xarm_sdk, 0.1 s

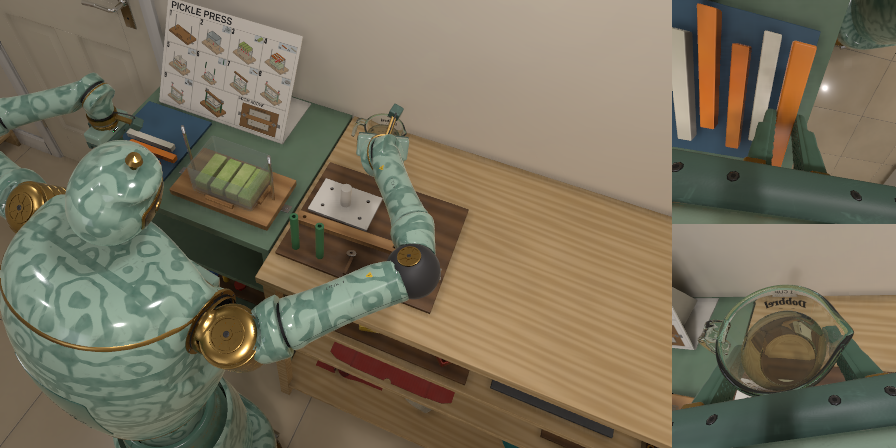R 698 -176 205, 73 36 -58, 44 -90 0, 85. L 368 407 85, -1 0 -100, -99 -16 1, 18. Base. Camera -149 -571 1123, 51 31 -81, 55 -84 2
right.set_servo_cartesian([698.4, -175.7, 204.9, -179.9, -54.7, 26.0])
right.set_gripper_position(656)
left.set_servo_cartesian([368.4, 406.5, 84.7, 179.4, 0.3, -80.8])
left.set_gripper_position(140)
base.move(0.0, 0.0, 0.0)

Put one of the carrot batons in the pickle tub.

right.set_servo_cartesian([698.1, -176.1, 205.9, -179.8, -54.9, 25.9])
right.set_gripper_position(577)
left.set_servo_cartesian([389.9, 372.2, 122.8, 179.3, 0.2, -80.8])
left.set_gripper_position(66)
base.move(0.0, 0.2, 0.0)
